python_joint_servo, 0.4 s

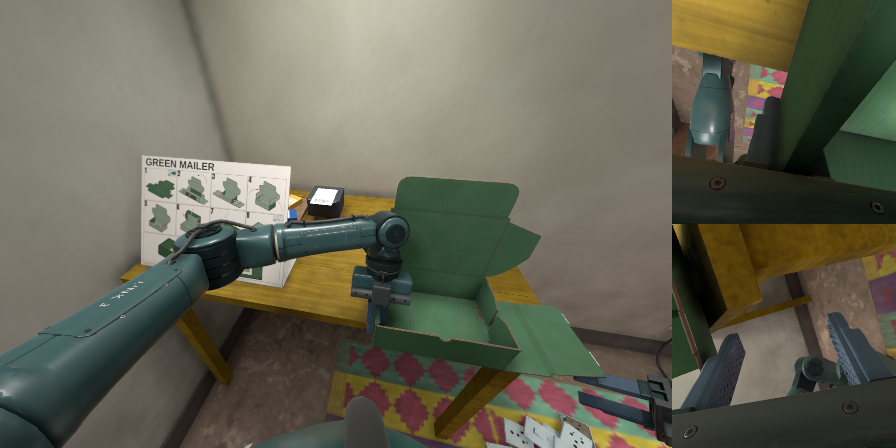R joints -31 47 34 91 113 -79 -6, 323 -438 751, 46 72 -52, -15 -51 -85, 68. L joints 76 3 -86 77 97 -99 70, 374 -46 804, -39 4 -92, -9 -100 -1, 9. Torso joints 299. Base. Camera 116 9 1243, 81 8 -58, 10 -100 0
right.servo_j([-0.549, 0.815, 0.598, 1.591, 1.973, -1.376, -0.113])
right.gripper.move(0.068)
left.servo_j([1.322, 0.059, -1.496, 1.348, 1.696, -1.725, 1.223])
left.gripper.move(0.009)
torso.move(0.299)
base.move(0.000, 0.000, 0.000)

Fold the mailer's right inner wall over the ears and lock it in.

right.servo_j([-0.448, 1.051, 0.517, 1.665, 2.058, -1.448, 0.084])
left.servo_j([1.325, 0.047, -1.491, 1.225, 1.707, -1.757, 1.119])
left.gripper.move(0.000)
